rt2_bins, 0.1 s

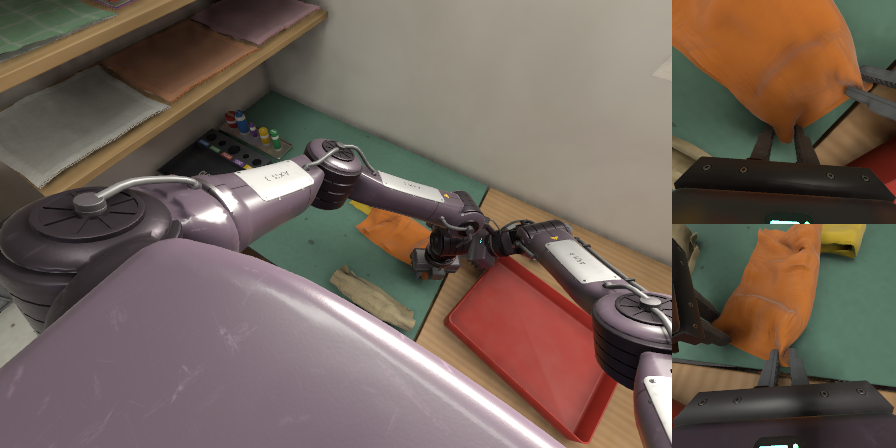R 577 -48 17, -13 58 -81, 98 21 -1, 14. L 470 -16 13, 0 -1 -100, 54 -84 1, 29. Base. Head 35 59. Camera 108 37 746, 42 29 -86, 57 -82 0

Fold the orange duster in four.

0 129 128 128 129 128 128 230 128 128 128 127 127 128 198 128 128 128 128 128
